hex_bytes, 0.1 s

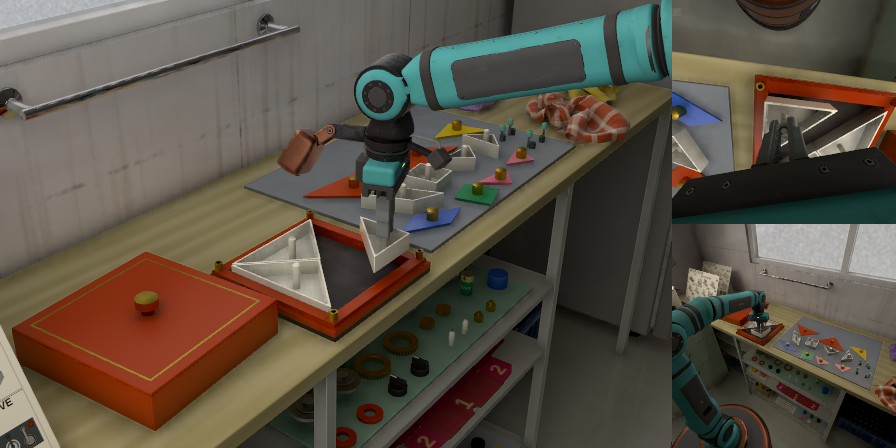R 79 617 1188, 0 100 0, -29 0 -96, 11. Base. Camera 1507, 0 46 89, 100 -1 0

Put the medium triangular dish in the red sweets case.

7FB803821800800800FFC800800800
